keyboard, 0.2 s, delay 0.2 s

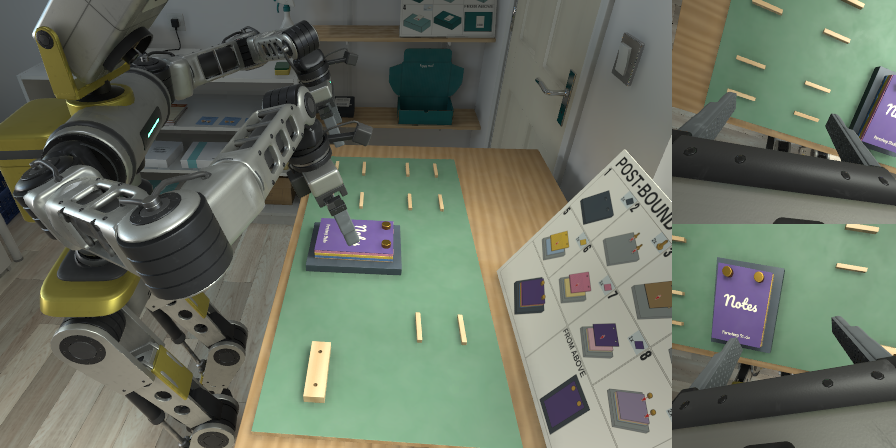R -2 454 658, 32 94 11, 31 0 -95, 110. L -5 458 1008, 34 94 2, 3 0 -100, 110. Base. Camera 615, -1 58 81, 100 2 0

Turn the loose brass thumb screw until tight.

esc
